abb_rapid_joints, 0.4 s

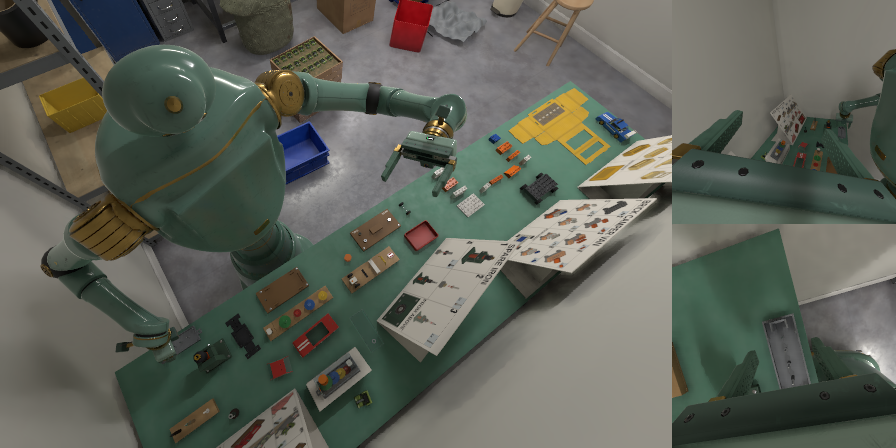R joints -44 31 17 127 52 -108 -30, 132 -456 57, -7 -30 -95, -96 30 -2, 74. L joints 36 57 -6 103 -68 83 -96, 437 248 520, 17 -98 -7, -93 -14 -34, 110. Torso joints 434. Base. Camera 522 -117 1092, -23 30 -93, 76 65 2
T_ROB_R: MoveAbsJ [-44.4,31.4,16.8,127.2,51.6,-107.8,-30.0], vmax, fine, tool0;
T_ROB_R: g_MoveTo 74.0;
T_ROB_L: MoveAbsJ [35.8,56.6,-5.9,103.3,-67.8,83.0,-95.8], vmax, fine, tool0;
T_ROB_L: g_MoveTo 110.0;
Set_torso [434.3];
Set_base [0.0,0.0,0.0];

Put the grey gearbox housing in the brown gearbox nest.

T_ROB_R: MoveAbsJ [-44.0,31.6,15.3,125.3,49.4,-105.0,-31.7], vmax, fine, tool0;
Set_base [0.1,0.0,0.0];
